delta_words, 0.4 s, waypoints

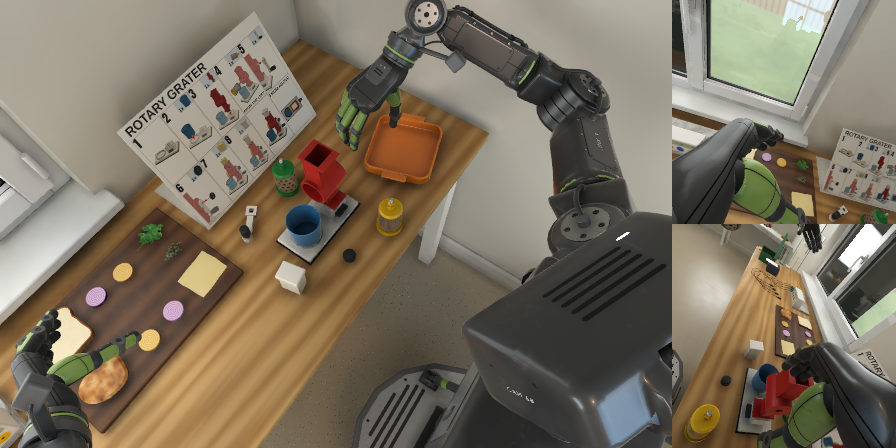R 25 722 570, -6 99 -14, -81 -13 -57, 81, tips 15 -2 124, 21 95 125, 4 94 125, -12 95 122, -28 96 107. L -354 592 167, 18 59 79, 98 -1 -22, 96, tips 15 12 123, 21 -106 124, 4 -106 125, -13 -107 122, -28 -104 102. Base. Camera 1003, -5 88 46, 100 6 0

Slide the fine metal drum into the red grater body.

R right 27 down 82 away 18 tipnear 21 cw 8 tipright 15t500500500i500500500m500500500r500500500l500500500 L right 0 tipaway 0m500500500 B500500500
